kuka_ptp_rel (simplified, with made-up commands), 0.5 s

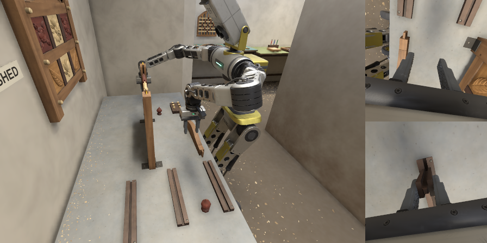R joints 83 56 -108 57 89 -69 -86, 500 -516 108, 0 -18 -98, -100 0 0, 25. L joints 104 59 -119 137 83 -73 -14, 299 205 181, 0 -1 -100, 100 0 0, 46. Torso joints 389. Base. Camera 508 930 695, -19 -83 -53, -98 21 3

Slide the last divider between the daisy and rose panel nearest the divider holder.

R: PTP_REL {A1 2.12, A2 1.06, A3 0.74, A4 1.76, A5 -0.43, A6 -2.46, A7 0.25}
R: GRIP(0.2)
